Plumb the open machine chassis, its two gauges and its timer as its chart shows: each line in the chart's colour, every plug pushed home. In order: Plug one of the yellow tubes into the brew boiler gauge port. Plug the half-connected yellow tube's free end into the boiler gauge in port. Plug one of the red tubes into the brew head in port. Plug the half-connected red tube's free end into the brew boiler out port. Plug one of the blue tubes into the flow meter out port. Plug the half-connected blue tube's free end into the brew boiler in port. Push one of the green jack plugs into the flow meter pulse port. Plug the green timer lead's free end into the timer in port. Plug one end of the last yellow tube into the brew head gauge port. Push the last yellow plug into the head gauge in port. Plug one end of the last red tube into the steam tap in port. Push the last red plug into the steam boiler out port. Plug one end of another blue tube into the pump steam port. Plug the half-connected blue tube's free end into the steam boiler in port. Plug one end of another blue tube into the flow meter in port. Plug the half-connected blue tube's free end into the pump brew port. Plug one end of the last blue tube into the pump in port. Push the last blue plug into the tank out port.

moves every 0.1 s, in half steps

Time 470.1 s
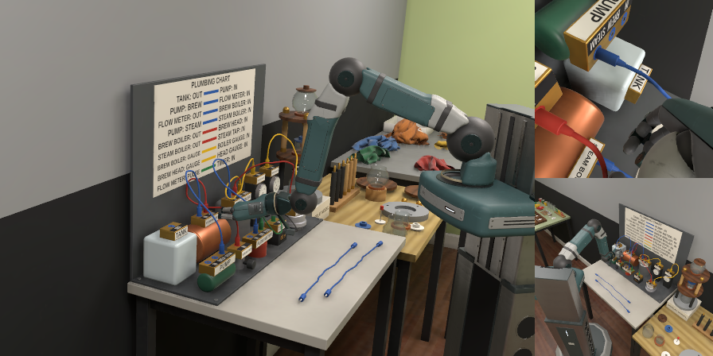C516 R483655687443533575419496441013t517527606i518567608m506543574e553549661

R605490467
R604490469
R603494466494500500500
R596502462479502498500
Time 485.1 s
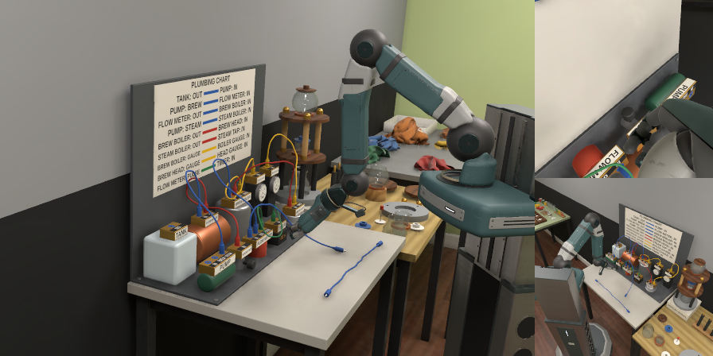C516 R532662690467553578438550440014t517526607i518568607m507543574e567529666

R555484523487494439500
R554488527484494440500
R552496533482494442500
R547504539477496442500
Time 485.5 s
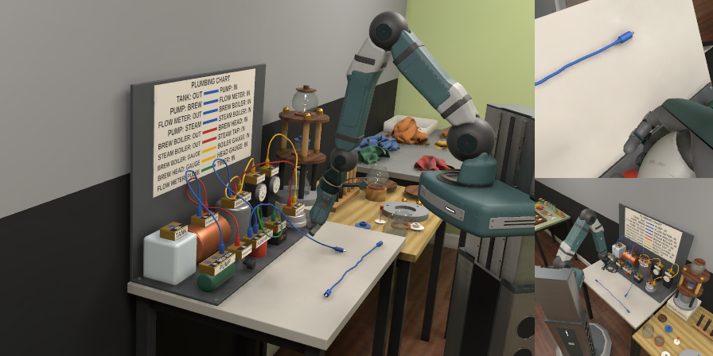C516 R545661694489570571465564431014t517526607i518568607m507543574e577519667

R542512546475496443500
R538520553469496446500
R532530562467498447500
R528540566464500450500
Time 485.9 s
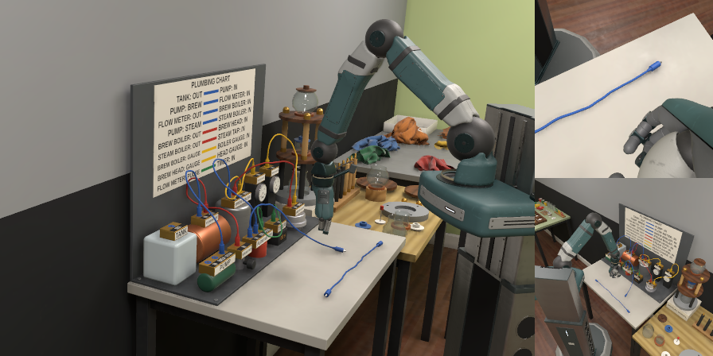C516 R554665704517582555492557418014t517526607i518568607m507543574e575527678

R525548569460500455500
R522550571456500458500
R522552571455500461500
R520552565455500466500
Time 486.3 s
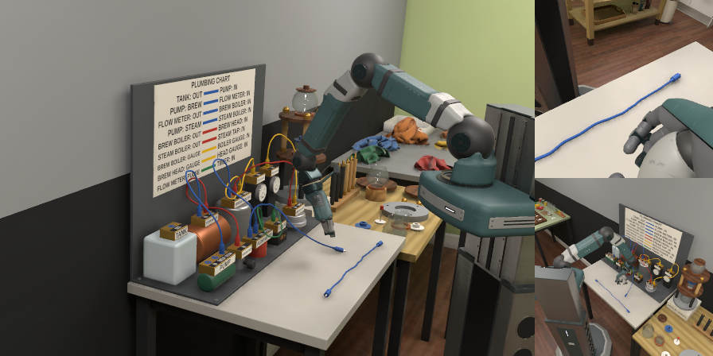C516 R560675718543586529506529404014t517526607i518568607m507543574e571552695

R517550556459502472500
R511550543467502479500
R508550531475500486500
R504546517486500492500
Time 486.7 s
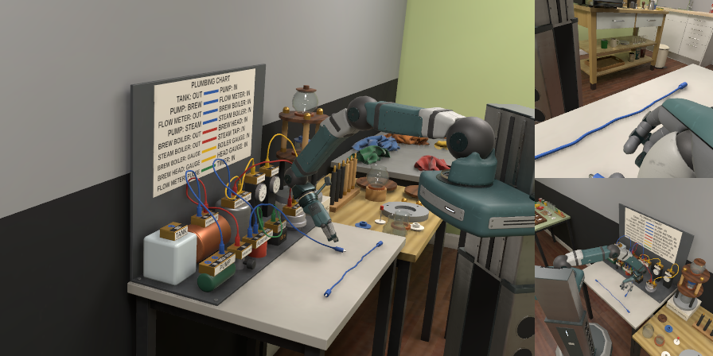C516 R565686727556583506507503400014t517526607i518568607m507543574e573582704

R500536506
R498522499
hold
hold
